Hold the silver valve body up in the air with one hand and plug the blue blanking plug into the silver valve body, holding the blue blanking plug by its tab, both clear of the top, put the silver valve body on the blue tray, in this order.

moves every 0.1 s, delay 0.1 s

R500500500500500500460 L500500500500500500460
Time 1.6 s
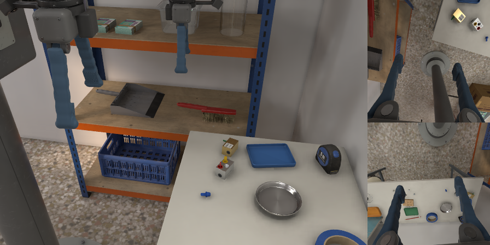C534 R454570370500600500507500600124e421524296 L498592467500600500493500400124e459543539

R501503500500501500460 L502500497500500500460
R504507500500503500460 L504500493500501499460
R508516500500507501500 L509500484499503498500
R513526501500512501460 L514500474498505497460
R518535501500516501460 L519504464497507497476
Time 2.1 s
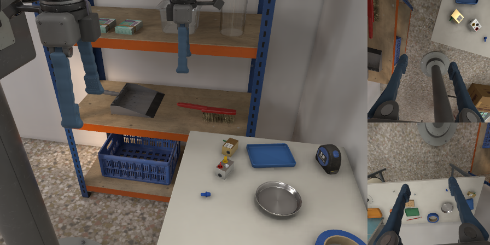C534 R455572370500600500511500599085e421526296 L499592465501600500492500400089e461543538

R521541501499519501460 L523510458497509495500
R522544501499520501460 L525519455496512493500
R522545501499520501500e508533508 L525528455496514492500
R522545501499520500500 L525537455495516490500
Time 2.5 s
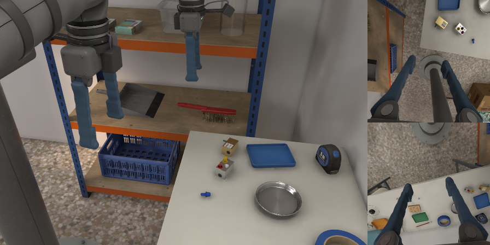C534 R462586371497600499532502595084e425534299 L507595451506600496481497402065e468547527

R523545500499520500500 L525542454495516489500
R523545500499520500460 L525545454496516489500e502547469
R523545501499520501472 L526546454496516489500
R522545501499520501500 L526547454497515489500
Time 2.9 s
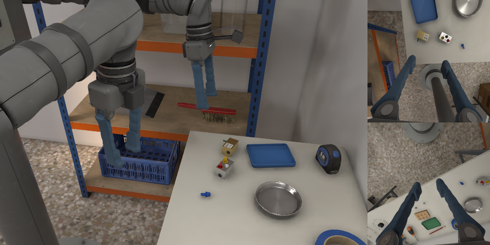C534 R470602371496600499554503584028e427545302 L516609435515598489462495407065e471561516

R522544501499520500500 L525546455497514489500
R522543501499520500500e504531515 L523544458498511490500
R521541501499519500500e504529516 L519540465498509492500
R517533501499515500500e503524514 L514532475498506494500
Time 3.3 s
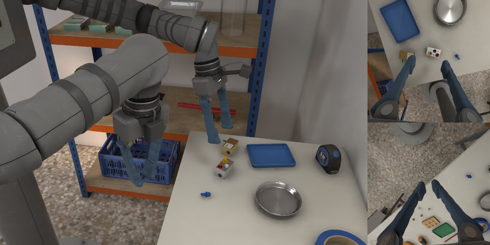C534 R478618371493600499573506568016e429555307 L524625419523596483447498415065e471574503

R512524501499511499500 L509523486499504495500
R507513500499506499500 L504513494
R503506500 L502506498
hold
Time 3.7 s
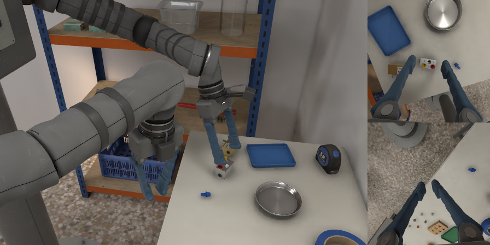C534 R483627371493600498583507556016e430562311 L528634412527594481442500419065e469580497

L500501500
R500500500
hold
L500502500500501500500
L500506499499501500500
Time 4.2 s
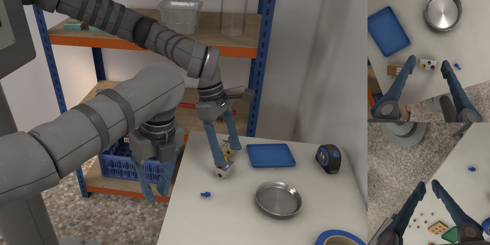C534 R483628371493600498583507556016e430562311 L528635412528594480442500419065e469580497

L500513499
L500520499
L500525500
L500527500
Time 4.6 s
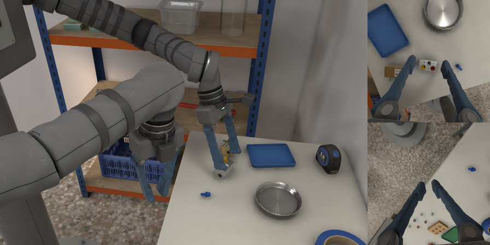C534 R483628371493600498583507556016e430562311 L528639412528594479441500419065e468582497

L500524500
L500518500
L500511500
hold
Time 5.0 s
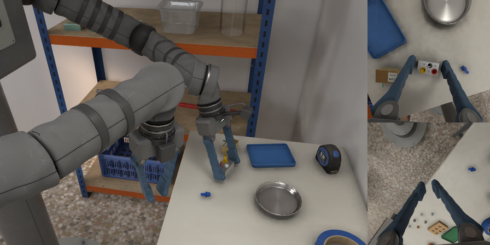C534 R483628371493600498583507556016e430562311 L528647412528594479441500419065e466585496

hold
L500500500500500500460
L500499500500500500460
L500499500500500500460
hold
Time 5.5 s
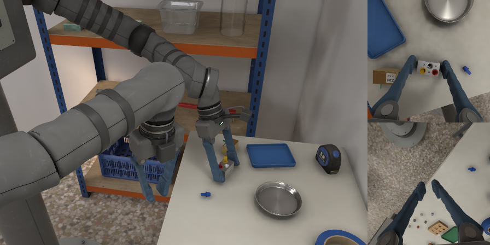C534 R483628371493600498583507556016e430562311 L528649412528594479441500419065e466586496

hold
L500500500500500500460
L500500500500500500490
L500500500500500500490
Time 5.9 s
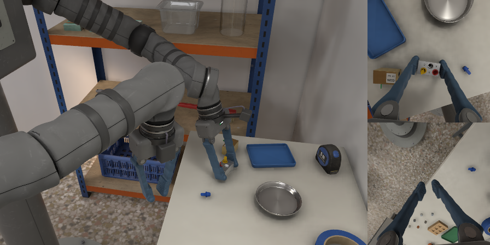C534 R483628371493600498583507556016e430562311 L528648412528594479441500419049e466586496

L500500500500500500490
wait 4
L500494500
L500486500
L501473500
L501464501
R500500500500501500500 L502463502500501499500
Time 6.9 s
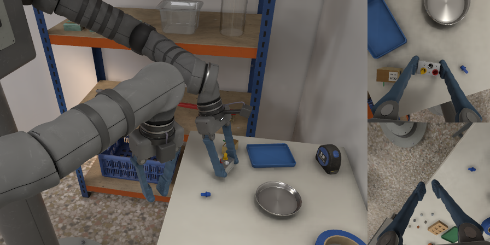C534 R483628371493600498583507556016e430562311 L528644412528594479441500419048e467584497

R501500501500502500500 L503468503500501498500
R503501502500506501500 L504478504500501497500
R505501504499511501500 L505484505500501496500
R508502505498517501500 L506488507500501495500
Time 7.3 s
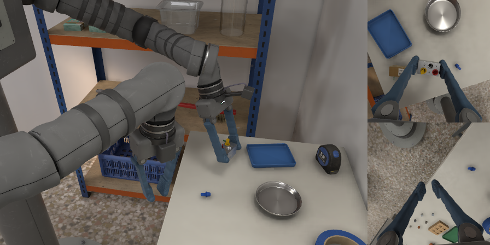C534 R483628372493600498584507553016e431563312 L529633413530593479440501420048e469580499

R509502507498520501500 L508488509500501494500
R510503508498522501500e509498513 L509487510499501493500
R511503508497523501500 L509487510499501493500
R511503508497523501500 L509487510500501492500
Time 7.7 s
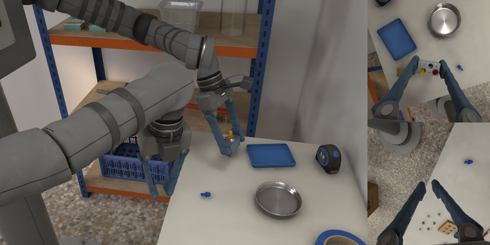C534 R486629374491600498594509533016e433563316 L532628415536591478440505421048e468579502

R510503508497523501500 L509487510500501492500
R511503508497523501500e509497514 L509486510500501492500
R511503508497523501500 L510486511500501492500
R511502508497523501500 L509486510500501492500
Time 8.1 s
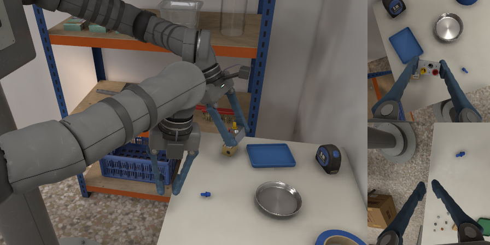C534 R490630376489599497599512505016e437563321 L535624419544587478439511421048e467578507

R510502508497523500500 L510486510500501492500
R510502508497523500500e508498515 L509485510500501492500
R511503508496523501500e508496516 L510485510500501492500
R511503508496523501500 L509485510500501492500
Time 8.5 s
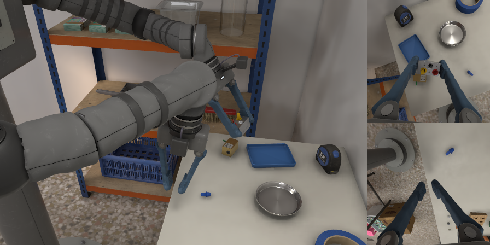C534 R494631379487599497596512476016e439563327 L538619423552582477440516422048e466577511

R511503508496523501500 L509486511500501492500
R510503508496523500500 L509486511500501492500
R511503508496522500500e507496517 L509486511500501492500
R511503508496522500500 L510486510500501492500
